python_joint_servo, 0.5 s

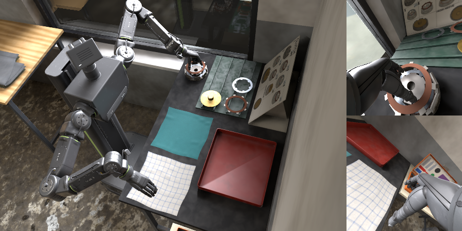R joints 38 78 -22 125 68 -81 40, 460 -332 173, 0 0 -100, 100 0 0, 81, tips 13 -10 103, 18 89 104, 3 90 105, -11 90 102, -24 88 86. L joints 57 117 -86 132 39 -39 99, 341 473 51, 20 -19 -96, -70 -71 0, 45, tips 11 -1 106, 13 -80 106, 5 -37 62, -8 -34 56, -18 -33 50. Torso joints 637. Base. Camera 949 -679 1422, -35 47 -81, 90 42 -14
right.servo_j([0.670, 1.353, -0.389, 2.189, 1.180, -1.412, 0.694])
right.gripper.move(0.081)
right.move_thumb(0.013, -0.010, 0.103)
right.move_index(0.018, 0.089, 0.104)
right.move_middle(0.003, 0.090, 0.105)
right.move_ring(-0.011, 0.090, 0.102)
right.move_little(-0.024, 0.088, 0.086)
left.servo_j([0.993, 2.035, -1.495, 2.309, 0.675, -0.679, 1.720])
left.gripper.move(0.045)
left.move_thumb(0.011, -0.001, 0.106)
left.move_index(0.013, -0.080, 0.106)
left.move_middle(0.005, -0.037, 0.062)
left.move_ring(-0.008, -0.034, 0.056)
left.move_little(-0.018, -0.033, 0.050)
torso.move(0.637)
base.move(0.000, 0.000, 0.000)

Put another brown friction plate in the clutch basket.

left.servo_j([0.997, 1.998, -1.529, 2.293, 0.637, -0.693, 1.764])
left.gripper.move(0.081)
left.move_thumb(0.015, 0.034, 0.090)
left.move_index(0.015, -0.112, 0.088)
left.move_ring(-0.008, -0.034, 0.055)
